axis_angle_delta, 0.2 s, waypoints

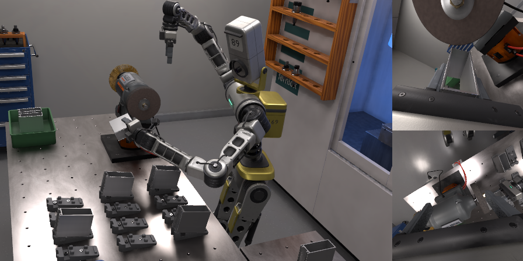R 391 -99 494, 0 0 -100, 0 100 0, 110. L 564 71 237, 44 -90 -7, -36 -10 -93, 44. Base. Camera 534 1754 1010, -14 -90 -42, -99 12 8

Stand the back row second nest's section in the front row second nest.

right position: 0.0 0.0 0.0
left position: 1.1 0.9 -0.3; rotation: -0.76 -0.54 0.37 0.1; gripper: 3.4
base: 0.0 0.0 0.0
